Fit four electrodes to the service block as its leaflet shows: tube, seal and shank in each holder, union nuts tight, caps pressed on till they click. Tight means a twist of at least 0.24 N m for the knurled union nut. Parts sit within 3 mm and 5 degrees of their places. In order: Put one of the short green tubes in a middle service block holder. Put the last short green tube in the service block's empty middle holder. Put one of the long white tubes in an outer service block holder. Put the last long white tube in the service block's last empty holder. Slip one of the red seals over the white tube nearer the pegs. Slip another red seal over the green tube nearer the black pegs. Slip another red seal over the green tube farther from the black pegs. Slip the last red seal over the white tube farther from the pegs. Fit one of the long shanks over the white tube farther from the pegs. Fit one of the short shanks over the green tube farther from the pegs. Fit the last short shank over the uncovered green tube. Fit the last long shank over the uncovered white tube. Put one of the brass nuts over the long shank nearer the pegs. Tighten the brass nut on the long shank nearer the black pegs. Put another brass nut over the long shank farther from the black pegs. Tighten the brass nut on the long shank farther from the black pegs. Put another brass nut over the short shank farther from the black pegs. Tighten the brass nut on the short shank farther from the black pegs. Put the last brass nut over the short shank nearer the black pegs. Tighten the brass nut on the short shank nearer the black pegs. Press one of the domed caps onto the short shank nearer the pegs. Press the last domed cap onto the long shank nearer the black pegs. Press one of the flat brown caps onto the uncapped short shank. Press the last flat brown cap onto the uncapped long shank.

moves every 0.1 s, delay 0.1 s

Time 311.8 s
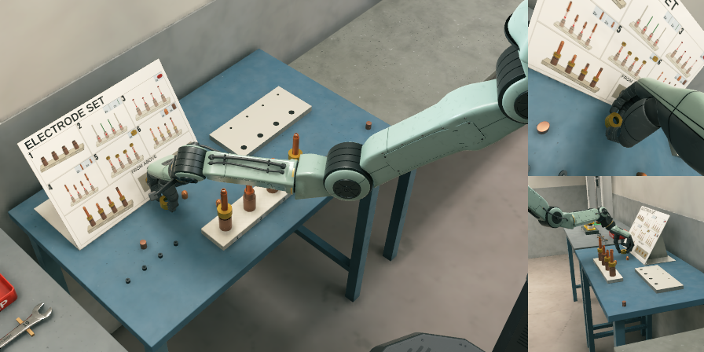C547 R442837541500600500442500581027t519533648i530579650m508581649r486550570e548772504

R520478500500486499500r500501499
R526478500500485499500
R531478499499484500500m500492497
R537477499499483500500
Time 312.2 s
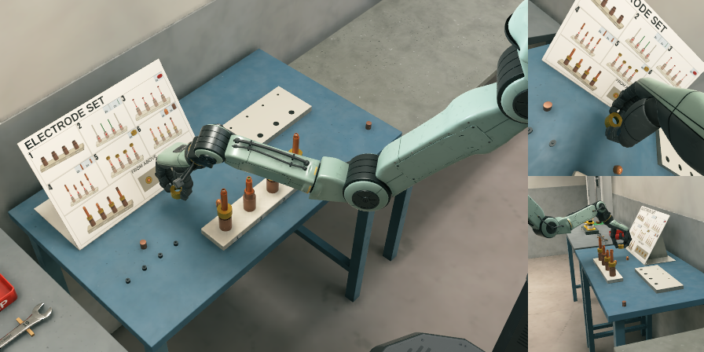C547 R451827541500600501425499566027t520534648i531579650m507580649r486551568e560782504

R541477500499483499500
R543478500499483499500
R544480500500483499500
R544481500500483499500
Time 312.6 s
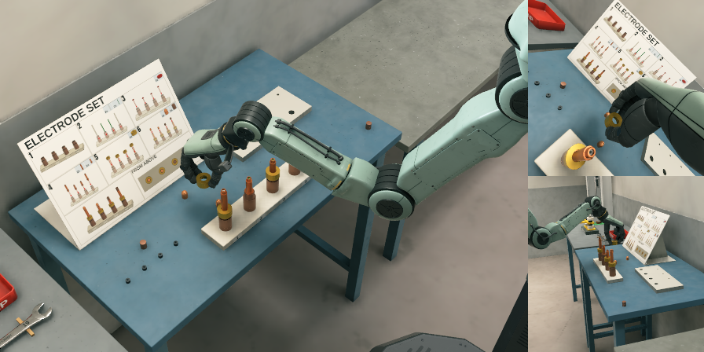C547 R468817541499600500411499545027t520534648i531579650m507580649r486551568e574790506

R542483499499483498500
R536487499499482498500
R529492500499483499500
R520498500499488499500
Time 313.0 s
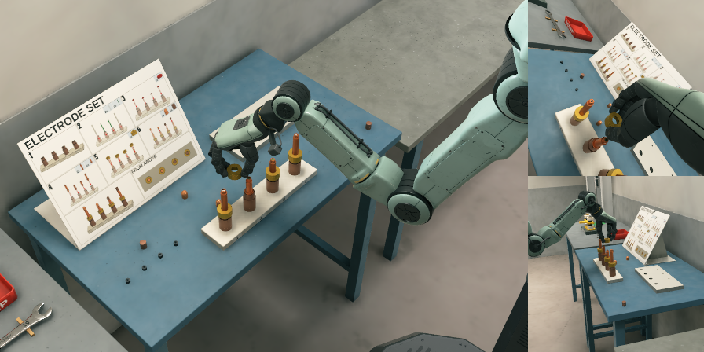C547 R487809541499600501402499520027t520534648i531579650m507580649r486551568e585795507

R512501500499492499500
R505502500
R501501500499499499500
hold
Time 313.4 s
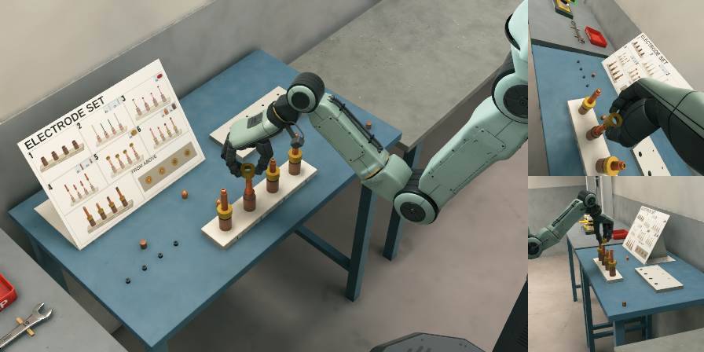C547 R493809541499600501400499506027t520534648i531579650m507580649r486551568e588796508

hold
R501504500
R502508500
R502510500
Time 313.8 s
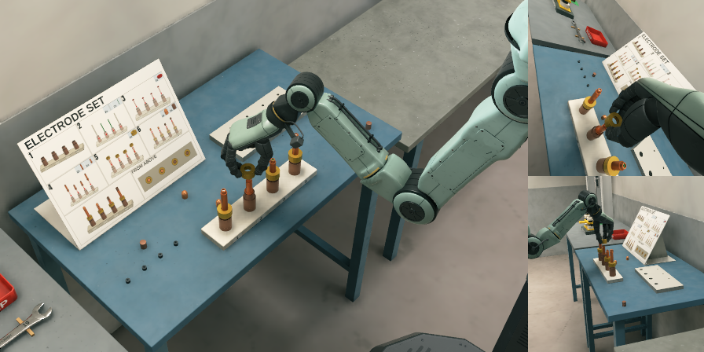C547 R493809541500600500400500506027t520534648i531579650m507580649r486551568e588795508

R500508500500499500500
R500506500500494500500
R500506501500489500500
R500508501500485500500
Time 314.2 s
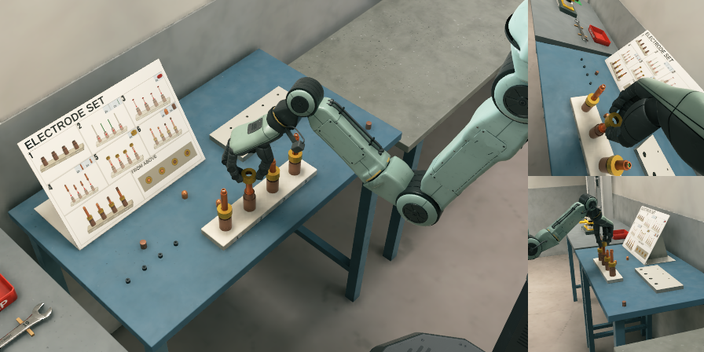C547 R493813541500600500400500502027t520534648i531579650m507580649r486551568e590796507

R500509500500482500500
R500510500500481500500
R500510501500481500500
R500510501500482500500
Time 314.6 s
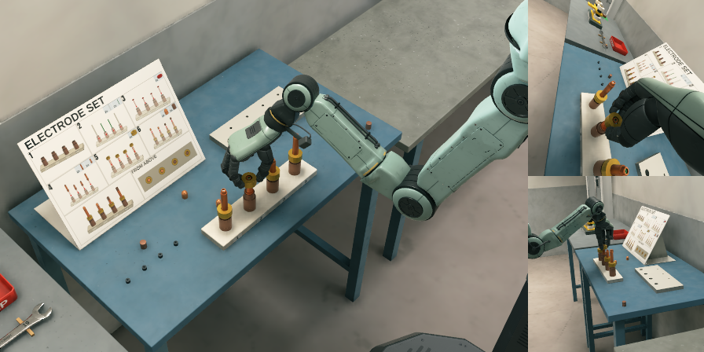C547 R493817541500600500403500476027t520534648i531579650m507580649r486551568e588795511

R500509500499482500500
R500508500499481500500
R500508501500481500500
R500507501500482500500
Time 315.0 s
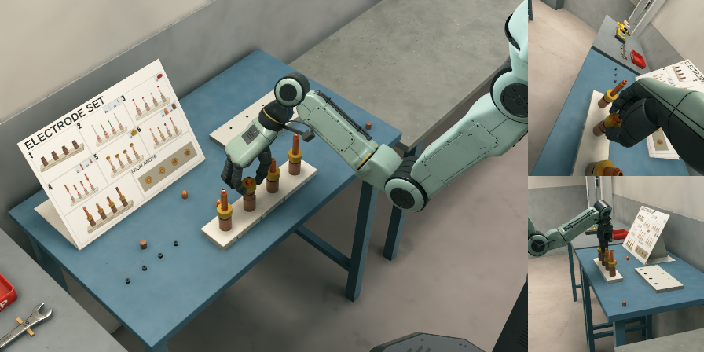C547 R493822541500600500414500449027t520534648i531579650m507580649r486551568e584792515

R500506500500482500500
R500504500500483500500
R500504500500486500500
R500504500500491500500i498489497
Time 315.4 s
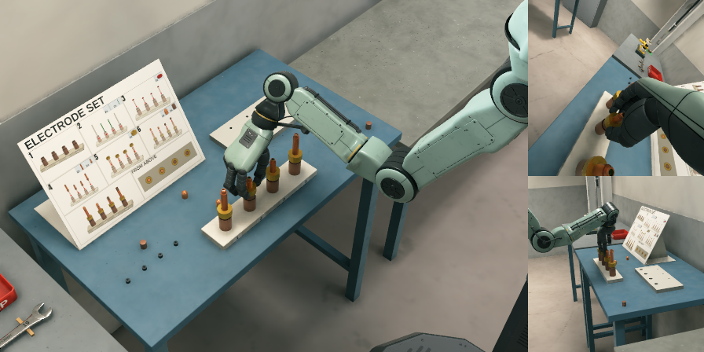C547 R493825541500600500431500427027t520534648i531579650m507580649r486551568e578789519

R500505500
R500502501500499500500
hold
hold
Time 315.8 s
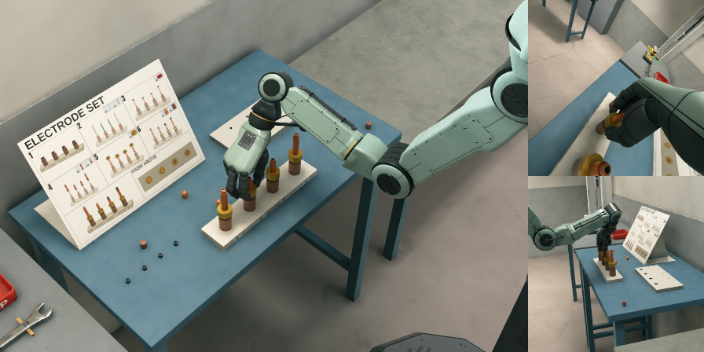C547 R493826541500600500438500421027t521534648i531579650m507580649r486551568e577788520

R500502501500519499500t501516496i498490497m501494498
R500502500500537500500t501515496i498491497m501495498
R500502500500541500500t501514497m500496499
R500502500500540500500t501513497
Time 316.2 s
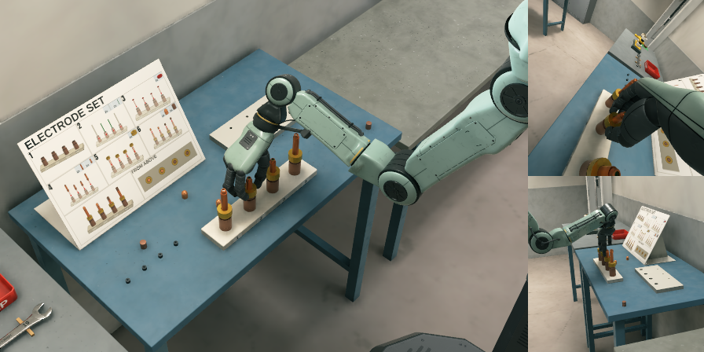C547 R493826541500600500419500441027t520533648i531579650m508580649r486551568e582792516

R499502500501539500500i499492498
R499502500501538500500
R500501500501536501500t502513497
R499501500501534501500
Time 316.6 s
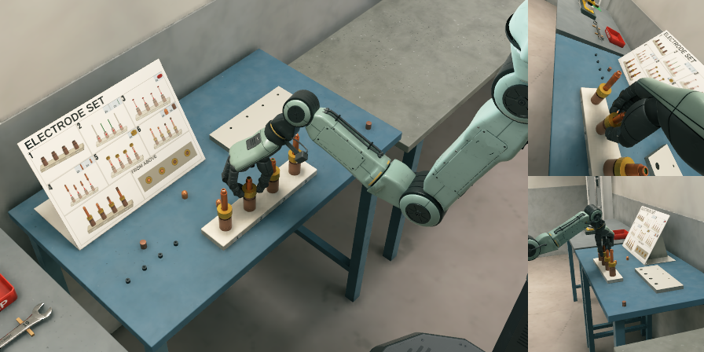C547 R493826541501600499400501496027t520533649i531579649m508580649r486551568e592797506

R499502500501533500500
R499502501501533500500
R499501501500533500500
R499501501500533500500
